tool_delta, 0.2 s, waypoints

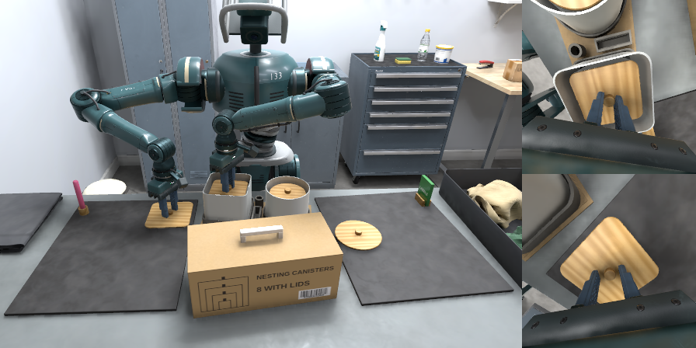R -283 663 939, 0 100 0, -47 0 -88, 34. L -98 586 958, 0 100 0, -52 0 -85, 19. Base. Camera 696, 0 49 87, 100 0 0

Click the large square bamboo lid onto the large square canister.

R500501500500500500500 L500500509500500500490
